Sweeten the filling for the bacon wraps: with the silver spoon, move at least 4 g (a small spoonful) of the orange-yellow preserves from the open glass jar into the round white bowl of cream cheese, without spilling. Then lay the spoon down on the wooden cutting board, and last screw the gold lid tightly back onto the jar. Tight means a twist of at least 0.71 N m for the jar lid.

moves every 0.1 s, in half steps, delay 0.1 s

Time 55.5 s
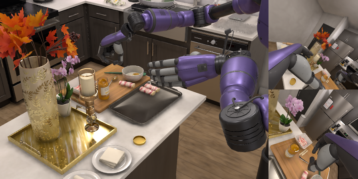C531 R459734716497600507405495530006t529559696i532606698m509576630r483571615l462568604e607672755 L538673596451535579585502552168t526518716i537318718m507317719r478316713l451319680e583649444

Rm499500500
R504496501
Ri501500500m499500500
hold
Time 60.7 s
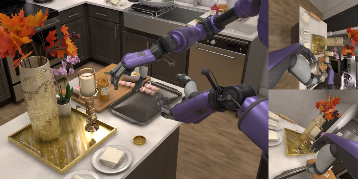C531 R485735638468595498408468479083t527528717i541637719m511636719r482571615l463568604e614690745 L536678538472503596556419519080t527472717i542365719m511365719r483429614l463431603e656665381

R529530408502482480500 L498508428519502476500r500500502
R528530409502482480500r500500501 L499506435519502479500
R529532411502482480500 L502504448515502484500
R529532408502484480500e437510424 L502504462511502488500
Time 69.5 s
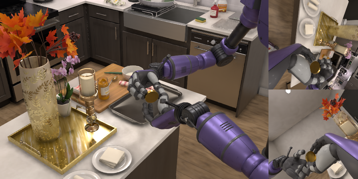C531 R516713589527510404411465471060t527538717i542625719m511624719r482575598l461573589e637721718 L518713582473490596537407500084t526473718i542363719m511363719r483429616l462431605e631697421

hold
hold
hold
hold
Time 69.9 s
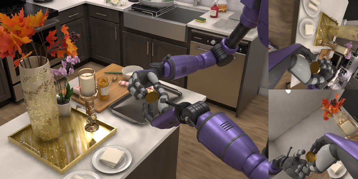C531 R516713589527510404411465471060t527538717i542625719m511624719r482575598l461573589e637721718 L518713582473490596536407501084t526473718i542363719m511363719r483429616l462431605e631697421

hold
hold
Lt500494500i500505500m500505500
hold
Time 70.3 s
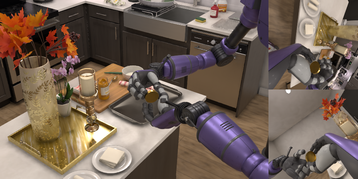C531 R516713589527510404411465471060t527538717i542625719m511624719r482575598l461573589e637721718 L518713582473490596536407501084t526473718i542363719m511363719r483429616l462431605e631697421

Li500505500m500505500
Lt500496500i500505500m500505500
Lt500496500i500505500m500505500
Lt500496500i500505500m500505500
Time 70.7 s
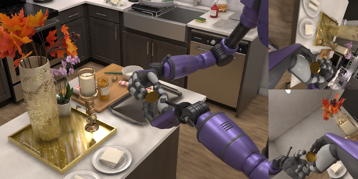C531 R516713589527510404411465471060t527538717i542625719m511624719r482575598l461573589e637721718 L518713582473490596536407501070t527467718i542370719m511370719r483429616l462431605e631697421

Lt500496500i500505500m500505500
Lt500496500i500504500m500505500
Lt499500500i500499500m501500500
Lt500494499i499502500m500502500r500500498l501500498
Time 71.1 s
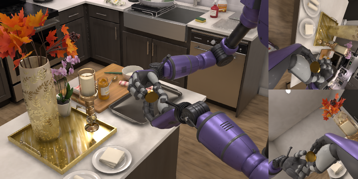C531 R516713589527510404411465471060t527538717i542625719m511624719r482575598l461573589e637721718 L518714582473490596536407501063t527464718i542375719m511375719r483429616l462431605e631697421

Lt501487497i499505499m500504498r500500495l501499495
Lt501483497i499508499m500508498r500500495
Lr500500495l501499496
Lt501484497i499509498m500509497r500500495l501499496
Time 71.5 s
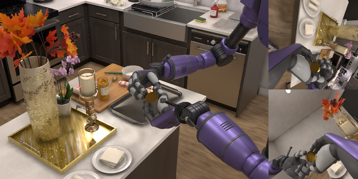C531 R516713589527510404411465471060t527538717i542625719m511624719r482575598l461573589e637721718 L518713582473490596536407501060t527461717i541375719m511375719r483430611l463430600e631697421

Lr500499495l501499496
Lr499499495l501499496
Lm500508498r499499495l500499496
hold
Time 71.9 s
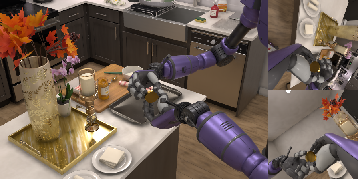C531 R516713589527510404411465471060t527538717i542625719m511624719r482575598l461573589e637721718 L518713582473490596536407501059t527462717i541376719m511376719r483429605l463429595e631697421

Lr500499495l500499496
hold
Rt502516497r500501499 Lr500498497l500499497
hold
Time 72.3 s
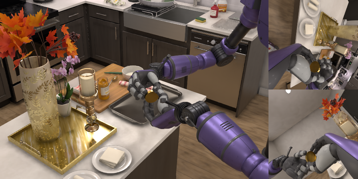C531 R516713589527510404411465471060t527538717i542625719m511624719r482575598l461573589e637721718 L518713582473490596536407501059t527462717i541376719m511376719r483428600l462428590e631697421

Lr499497499
hold
hold
Rt501508499i500496500m500496499 Lt501477496i499511498m499511497
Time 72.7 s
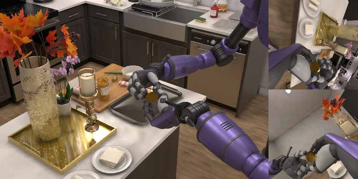C531 R516713589527510404411465471060t527538717i542625719m511624719r482575598l461573589e637721718 L518713582473490596536407501059t527462717i541376719m511376719r482426598l461427589e631697421

Rt499500500i500499500m500499500l500500501 Lt501476495i499512498m499512497
Rt500498500i500501500m500501500l500500501
Rt500498500i500503500m500503500l501500500 Lt502476495
Rt500497500i500504500m500504500l501500500
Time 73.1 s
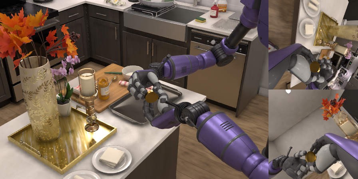C531 R516713589527510404411465471063t527536718i542626719m511626719r482575598l461573590e637721718 L518713582473490596536407501059t526461717i542376719m510376719r482425598l461427589e631697421

Rt500493500i500508500m500509500r500499503l501499503
Rt500485500i500516500m500516500r500500506l502495505
Rt500484500i500517500m500517500r500498506l502496506
Rr500494508l501499504
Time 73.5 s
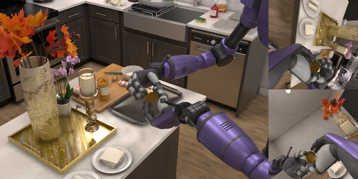C531 R516713589527510404411465471081t526528718i542635719m511636719r482575601l461571593e637721718 L518714582473490596536407501059t526461717i542376719m510376719r482425598l461427589e631697421

Rr500496507l501500503
Rr500499504l501500503
Rr500500504l501500503
Rr500500504l501500503
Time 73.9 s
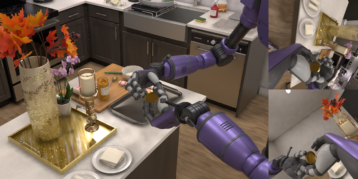C531 R516713589527510404411465471103t526517718i542647719m511647719r483570610l462569598e637721718 L518713582473490596536407501059t526461717i542376719m510376719r482425598l461427589e631697421

Rr500500504l501500503
Rr500500503l501500503
Rr500500502l500500503
hold
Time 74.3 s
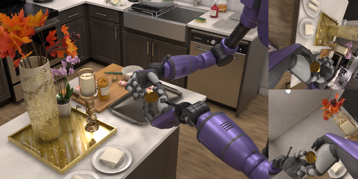C531 R516713589527510404411465471104t526517718i542647719m511647719r483570615l463569602e637721718 L518713582473490596536407501059t526461717i542376719m510376719r482425598l461427589e631697421

hold
R501498511l501500501
R493494532
R484494556499502499500
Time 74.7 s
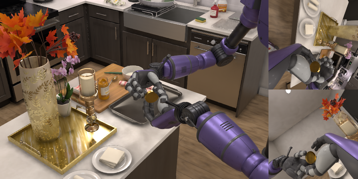C531 R516713590527510404411465471104t526517718i542647719m511647719r483570615l463569604e637720719 L518713581473490596536407501059t526461717i542376719m510376719r482425598l461427589e631697421

R479498578500506497500
R477508585501514496500e504490522 L506500497499500499500
R477516585501526493500e527496521 L510500482496502499500
R479524578501532490500e543504512 L510498482489504501500
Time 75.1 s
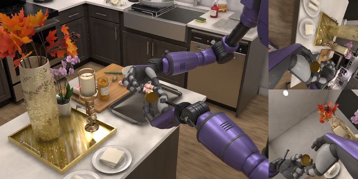C531 R510713607519510402408468478104t526517718i542647719m511647719r483570616l463569604e644718727 L518714581473491596536407501059t526461717i542376719m510376719r482425598l461427589e631696419

R481528572499536489500e547508505 L506496497479508503500
R479528568498536490500e544508499 L499496513469510502500
R477530571498536490500e538508497 L495496520463510502500
R477530571499534489500e529506494 L497494521462512501500
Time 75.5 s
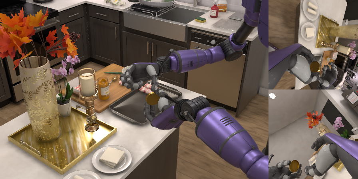C531 R504718620497511401403474501104t526517718i542647719m511647719r483570616l463569604e655718730 L519715579477504597537408512059t526461717i542376719m510376719r482425598l461427589e625691419

R479528568501534490500e524504495 L497496519462512501500
R478526566500534492500e518502498 L497494519462512501500
R478530566501534490500e510500504 L497498521462512501500
R477530568501536490500e502498507 L497496524462512501500
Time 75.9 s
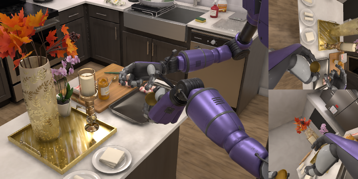C531 R496725638469513406406483529104t526517718i542647719m511647719r483570616l463569604e669717734 L518716583485533593540416536059t526461717i542376719m510376719r482425598l461427589e606677428

R478526566500536492500 L498496526462512501500
R478526563501534490500 L498494523460510502500
R476526562501534490500 L498496523462510503500
R474528565501536490500e457480523 L496498526463512502500
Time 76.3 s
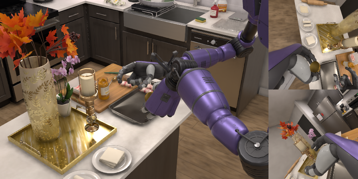C531 R490731651449517416414489550104t526517718i542647719m511647719r483570616l463569604e672714737 L518718586491554584544427552059t526461717i542376719m510376719r482425598l461427589e594668437

R475530564501534490500e455488514 L497500527462512501500
R475528561501534490500e449494505 L498496526462510501500
R475528561502534489500e447502496 L500496524462510501500
R475528561502534489500 L500498527463510502500
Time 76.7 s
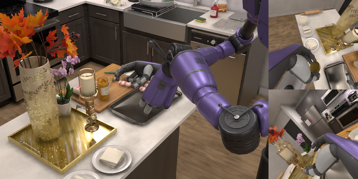C531 R482738668428522434432495573104t526517718i542647719m511647719r483570616l463569604e668711741 L517719590497577564551446567059t526461717i542376719m510376719r482425598l461427589e580654458

R473528559502534489500 L500500527462510503500e461446603
R472530558504536487500 L500502527462510503500e467448605
R471526560502536489500 L498500526462510503500
R472528558502534489500 L500502527463510502500
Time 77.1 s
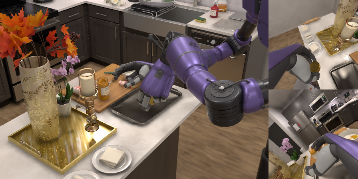C531 R475745683415529455453499588104t526517718i542647719m511647719r483570616l463569604e663715736 L516721594500591541557466575059t526461717i542376719m510376719r482425598l461427589e573642479

R470526557504534490500 L501502528463510502500
R476522548502530491500 L501504528465510503500
R481518536501524493500 L501504525466510505500
R490510523500516494500 L501502523469508504500
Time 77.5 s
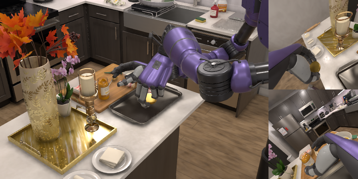C531 R468750697410535475474500597104t526517718i542647719m511647719r483570616l463569604e656720727 L515722598502599515563487576059t526461717i542376719m510376719r482425598l461427589e572636502

R498504509501508496500 L504502520478506504500e507482579
L505500512486504504500e507492549
R501498499 Le504500517
L504500498500502503500
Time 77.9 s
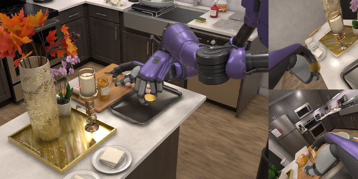C531 R467752699409538480479500598104t526517718i542647719m511647719r483570616l463569604e654721725 L515723600501600499566500575059t526461717i542376719m510376719r482425598l461427589e574632513

hold
hold
hold
R488510492
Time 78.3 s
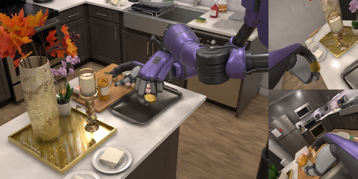C531 R467752699409538480479500598104t526517718i542647719m511647719r483570616l463569604e654721725 L515723600500600499567500574059t526461717i542376719m510376719r482425598l461427589e573632512

R471524485 L503498500
R453538477
R445542475499502501500
R447532479
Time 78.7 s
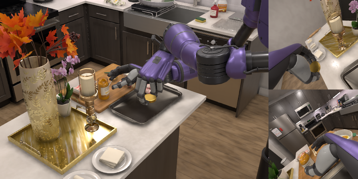C531 R461757696409537480479500598104t526517718i542647719m511647719r483570616l463569604e649723720 L515723600500600500567500574059t526461717i542376719m510376719r482425598l461427589e573632512

R457518482
R463508488
R470506492
R481502497
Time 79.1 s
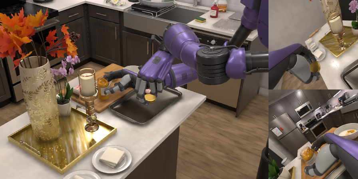C531 R450762692409536481479500598104t526517718i542647719m511647719r483570616l463569604e639725711 L515723600500600500567500574059t526461717i542376719m510376719r482425598l461427589e573632512

R496500499
hold
hold
hold
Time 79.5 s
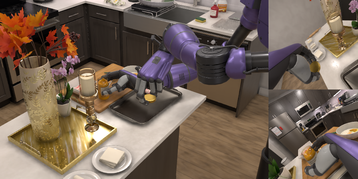C531 R447763692409537481479500598104t526517718i542647719m511647719r483570616l463569604e636725710 L515723600500600500567500574059t526461717i542376719m510376719r482425598l461427589e573632512

hold
R500498500t500505500i500495500m500495500 L503498500
R500498500
Rt500505500i500495500m500495500
